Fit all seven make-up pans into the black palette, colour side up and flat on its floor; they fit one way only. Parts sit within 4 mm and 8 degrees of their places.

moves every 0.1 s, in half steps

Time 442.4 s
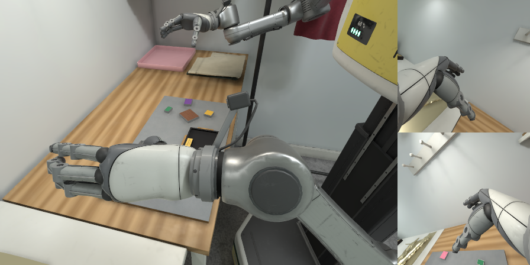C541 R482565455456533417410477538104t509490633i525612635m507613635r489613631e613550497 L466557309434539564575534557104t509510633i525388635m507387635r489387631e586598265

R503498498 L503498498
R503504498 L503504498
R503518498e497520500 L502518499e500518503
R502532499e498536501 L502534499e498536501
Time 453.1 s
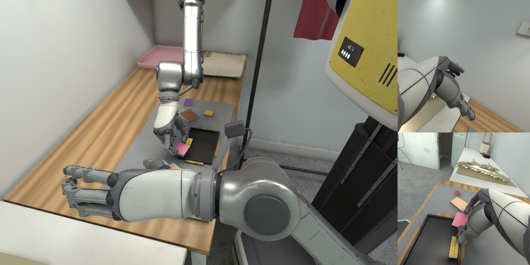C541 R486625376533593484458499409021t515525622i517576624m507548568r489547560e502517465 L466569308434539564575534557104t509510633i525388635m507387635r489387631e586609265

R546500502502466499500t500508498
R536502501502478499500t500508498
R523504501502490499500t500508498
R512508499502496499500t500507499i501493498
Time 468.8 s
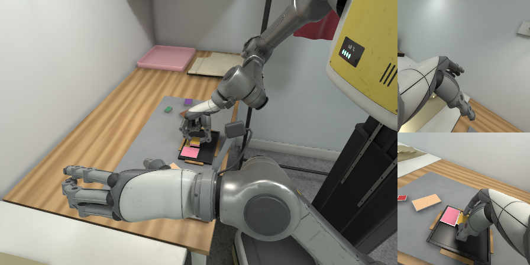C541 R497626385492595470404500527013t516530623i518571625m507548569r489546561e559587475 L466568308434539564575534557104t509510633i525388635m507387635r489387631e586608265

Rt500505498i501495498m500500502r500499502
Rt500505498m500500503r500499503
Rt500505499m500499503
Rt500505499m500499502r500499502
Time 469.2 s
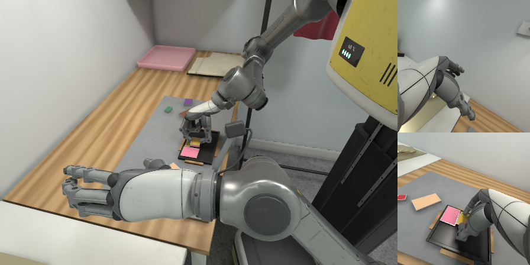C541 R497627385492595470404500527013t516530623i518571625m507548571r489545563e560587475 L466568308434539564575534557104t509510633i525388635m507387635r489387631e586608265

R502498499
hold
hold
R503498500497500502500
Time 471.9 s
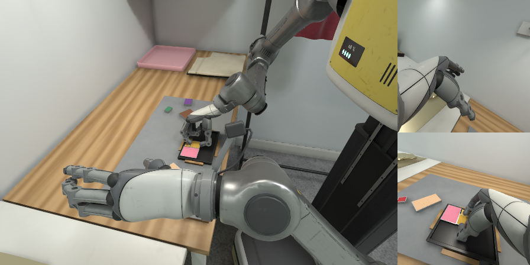C541 R497630385487591462404499529013t516530622i518571624m507547573r489545565e566588476 L466568308434539564575534557104t509510633i525388635m507387635r489387631e586608265

Rt499505499
R501498502t499505499
Rt499505499e492496503
Rt499505499
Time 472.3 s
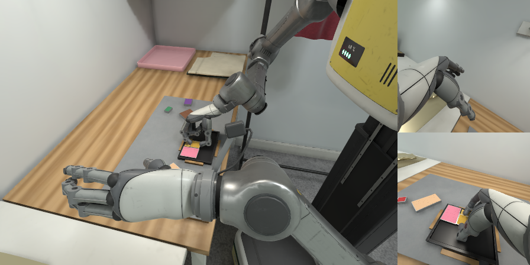C541 R497630385487591462404499529013t516530623i518571624m507547573r489545565e566588477 L466568308434539564575534557104t509510633i525388635m507387635r489387631e586609265

Rt499505498
Rt499505498
Rt499504499i500496499
Rt500501500i500499500
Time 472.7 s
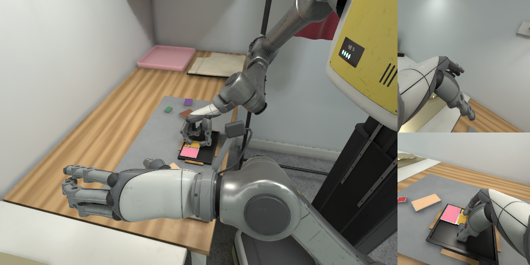C541 R497630385487591462404499529013t516530623i518571624m507547573r489545565e566588477 L466568308434539564575534557104t509510633i525388635m507387635r489387631e586609265

R502496499t500500501i500501500
R502492499t500499500
R502486499t500498500i500502500
R496476495500494500500t500497500i500503500m500500502r500499502
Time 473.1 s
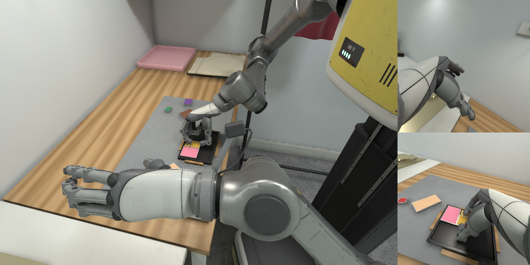C541 R497629385487591461404499528015t516529623i518572624m507547573r489545565e565587477 L466568308434539564575534557104t509510633i525388635m507387635r489387631e586609265

R493470490503484500500t499494499i499506499m500500505r500499504
R486476481503468500500t499492499i499508499m500500505r500499505
R478484469502454499500m500500504r500500504e434448521
R470490462503446498500e417438518
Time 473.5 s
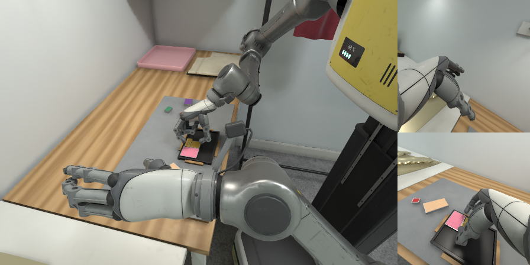C541 R493624381496592461400498506026t515521622i517580624m507547579r489543570e556580480 L466568308434539564575534557104t509510633i525388635m507387635r489387631e586609265

R465494459503442498500t500499500e410434508
R462496454504440499500m500500501r500500501
R463496448503440500500
R461496446503444500500
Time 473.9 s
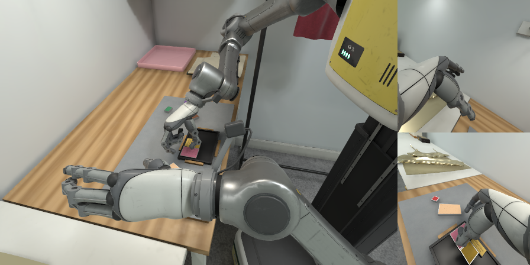C541 R486624371513593467407500462027t515521622i517581623m507547580r489543571e535567479 L466568309434539564575534557104t509510633i525388635m507387635r489387631e586609265

R464498450503450500500
R470500458500460500500
R474502467500472500500
R485504479500484500500
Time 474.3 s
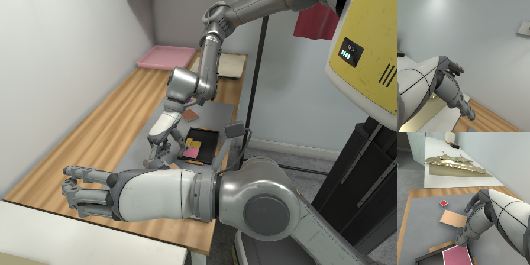C541 R479625362522594474423500436027t515521622i517581623m507547580r489543571e519557471 L466569308434539564575534557104t509510633i525388635m507387635r489387631e586609265

R496504491
R500502497
hold
hold
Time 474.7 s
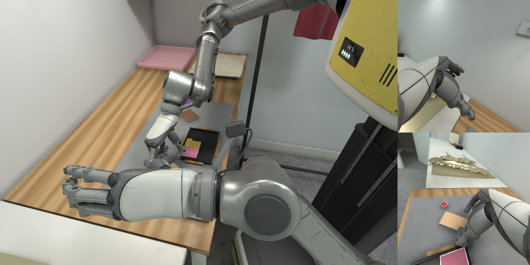C541 R478626360523594474425500434027t515521622i517581623m507547580r489544571e517556470 L466568308434539564575534557104t509510633i525388635m507387635r489387631e586609265

hold
hold
R508504494
R513510488
R517514483
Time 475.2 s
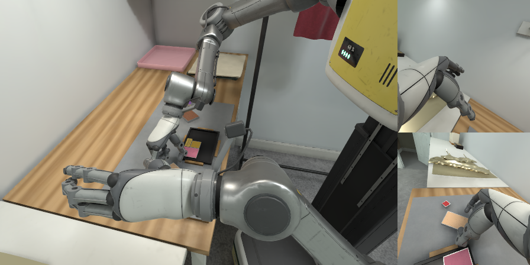C541 R480628359523594474425500434027t515521622i517581623m507547580r489544571e518558469 L466568308434539564575534557104t509510633i525388635m507387635r489387631e586609265

R517516483
R515518487501498502500
R510514490
R505510494
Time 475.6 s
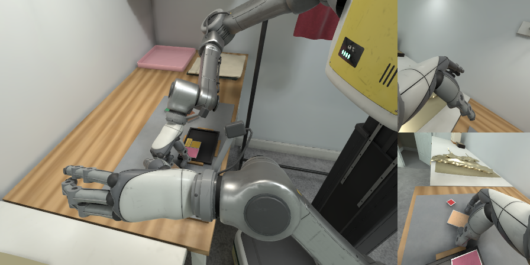C541 R482631356523594475425500434027t515521622i517581623m507547580r489544571e519563467 L466568308434539564575534557104t509510633i525388635m507387635r489387631e586609265

R503506498
hold
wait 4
Rt500503500i500497500
Rt501505500i501495500
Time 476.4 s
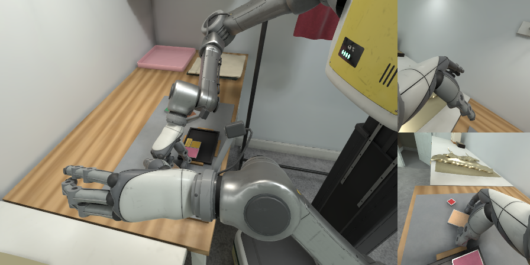C541 R482632356523594475425500434025t515522622i517579623m507547580r489543571e519564466 L466568308434539564575534557104t509510633i525388635m507387635r489387631e586609265

hold
Rt501504500i501495500
Rt500499500i499500500
Rt500502499i500497499m500500499r500500499
Rt500505499i500495498m500500497r500500497
Rt500506499m500500496
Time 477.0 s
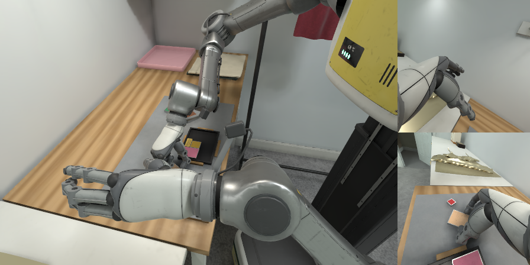C541 R482632356522594475425500434021t515524622i517576623m507547578r489544569e519564467 L466568308434539564575534557104t509510633i525388635m507387635r489387631e586609265

R503492500t500507499i501494498r500500497e493490500
R503482500t500505499i501495499m500500497r500500497e492484503
R507472503500508500500t500503499i500497499m500500497r500500497e504494509
R514468509500520500500m500500497r500501497
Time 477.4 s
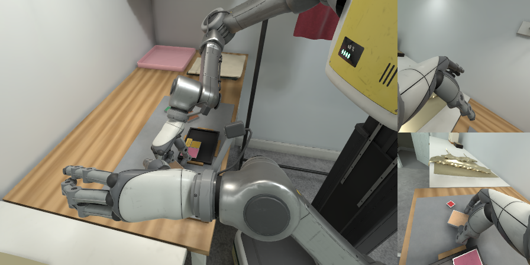C541 R483628356521594474422500437021t515524622i517576623m507547574r489544566e519562468 L466569308434539564575534557104t509510633i525388635m507387635r489387631e586608265

R525472521500536500500i500496499
R537482530500550500500t500504499m500501499
R543492536500558500500t500505500i501495499m500501498r500501499
R548498539500562500500t500506499i501494498m500501498r500501498e582572505
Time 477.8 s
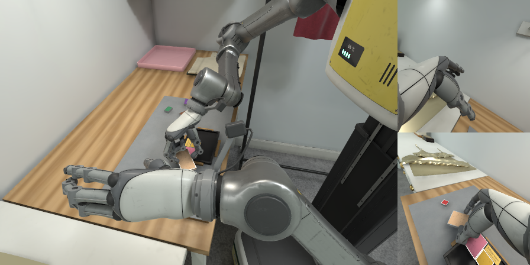C541 R490624363510594467404501471021t515525622i517576624m507548572r489545564e534574472 L466568309434539564575534557104t509510633i525388635m507387635r489387631e587608265

R550500543501562502500t500506499m500500497e582566498
R554500545501560502500t501507498i501493498m500500497r500501498e582564490
R552500541500554500500t501507498e575556485
R546504536502546499500t501508498m500501499r499501498e563546482
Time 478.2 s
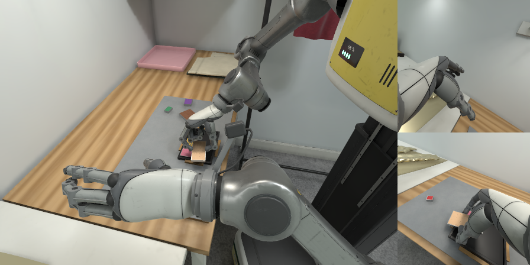C541 R500624373496594465401500514021t515525622i517576624m507548568r489546561e552587472 L466568308434539564575534557104t509510633i525388635m507387635r489387631e586609265

R538506529503534500500t501508499i501492498e548532485
R528508522503520500500
R518508512502510499500
R508508504t501506498i501493498m500500499
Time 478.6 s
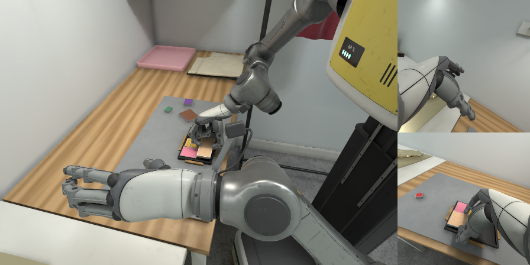C541 R505626377491594467404501528022t515525623i517576624m507549568r488547560e560591470 L466568308434539564575534557104t509510633i525388635m507387635r489387631e586609265

R503508500t500504498i500496498m500499500r500500501
Rt500503499i500496499m500499502r501499502
Rm500499504r501498503
Rr500499503
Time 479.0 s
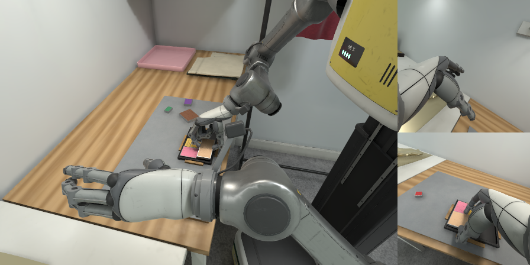C541 R505627377491594467404501527021t515524622i517576624m507548571r489545563e561592470 L466568308434539564575534557104t509510633i525388635m507387635r489387631e586609265

Rm500500503
hold
hold
R502498499498500501500
R503500500495500504500
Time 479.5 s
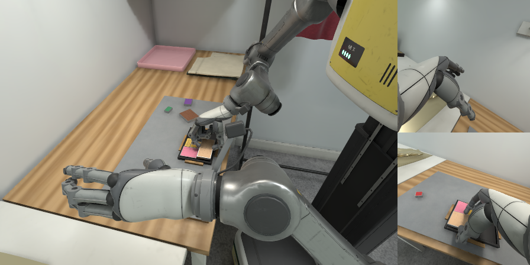C541 R505627377491594467404500527021t515524622i517576624m507548573r489545564e561592470 L466568308434539564575534557104t509510633i525388635m507387635r489387631e586609265

R502500503491500504500
R502500503488500504500
R502500503488500504500
R502500503491500504500
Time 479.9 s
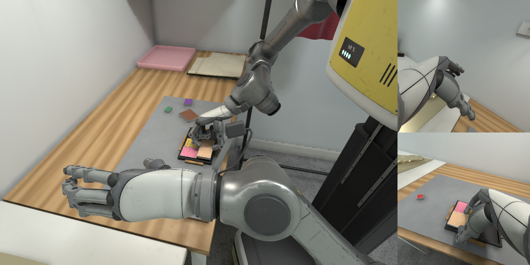C541 R505627378488591459404500527021t515524622i517576624m507548573r489545564e565590474 L466568308434539564575534557104t509510633i525388635m507387635r489387631e586609265

R503502500492502503500
R502504499
R500506500498500501500
R500508503
